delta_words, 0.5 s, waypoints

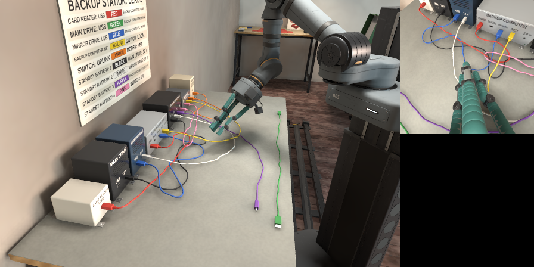R 61 456 945, -65 67 -37, -72 -38 58, 24. Base. Camera 552, 1 45 89, 100 -1 0

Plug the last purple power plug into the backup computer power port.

R right 68 down 7 near 185 ccw 32 B500500500
